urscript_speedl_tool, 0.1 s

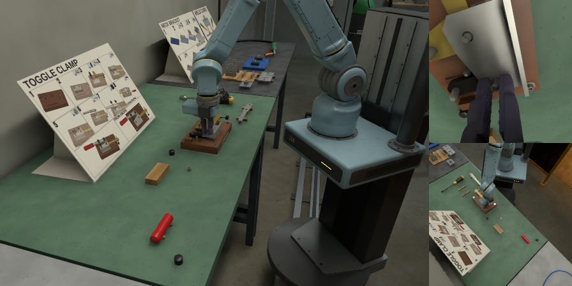R -15 459 901, 2 100 -1, 94 -2 -34, 9. Base. Camera 1363, 0 49 87, 100 -1 0

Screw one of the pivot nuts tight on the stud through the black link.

speedl(in_tool([-0.010, 0.002, 0.010, 0.01, 0.01, 2.12]), a=5)
rq_move(254)
set_base([0.000, 0.000, 0.00])
